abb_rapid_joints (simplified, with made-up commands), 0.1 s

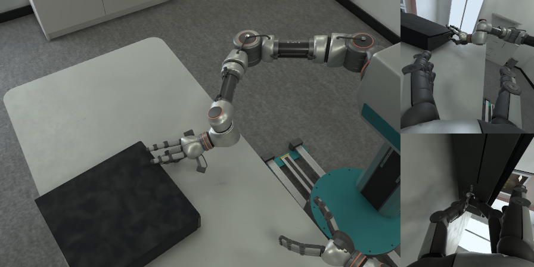R joints 81 45 -86 92 -164 63 -114, 786 -328 42, 90 -25 -36, 41 16 90, 0, tips 0 -7 145, 23 89 140, 0 9 147, -23 80 144. L joints 24 19 -6 101 -85 70 -130, 557 94 126, 27 -96 -7, -93 -28 24, 126, tips 0 76 145, 23 -74 147, 0 -74 147, -23 -74 147. Torso joints 479. Camera 1015 357 1123, -29 -53 -80, -87 49 -1
T_ROB_R: MoveAbsJ [80.8,45.1,-86.2,92.0,-163.8,63.4,-113.9], v10, fine, tool0;
T_ROB_R: g_MoveTo 0.0;
T_ROB_R: Set_thumb [0.0,-6.9,144.7];
T_ROB_R: Set_index [23.0,88.9,140.1];
T_ROB_R: Set_middle [0.0,8.6,146.9];
T_ROB_R: Set_ring [-23.0,79.7,144.4];
T_ROB_L: MoveAbsJ [24.0,18.9,-6.3,101.0,-84.7,69.9,-129.7], v10, fine, tool0;
T_ROB_L: g_MoveTo 126.1;
T_ROB_L: Set_thumb [0.0,75.7,144.9];
T_ROB_L: Set_index [23.0,-74.1,146.5];
T_ROB_L: Set_middle [0.0,-74.1,146.5];
T_ROB_L: Set_ring [-23.0,-74.1,146.5];
Set_torso [478.5];

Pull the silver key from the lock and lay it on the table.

T_ROB_R: MoveAbsJ [80.7,45.7,-86.5,93.7,-162.8,64.5,-114.2], v80, fine, tool0;
T_ROB_R: Set_thumb [0.0,14.9,131.9];
T_ROB_R: Set_index [23.0,89.6,139.9];
T_ROB_R: Set_middle [0.0,-25.8,124.8];
T_ROB_R: Set_ring [-23.0,77.8,144.9];
T_ROB_L: MoveAbsJ [23.7,18.8,-6.5,100.6,-84.7,69.9,-129.7], v80, fine, tool0;
Set_torso [476.5];
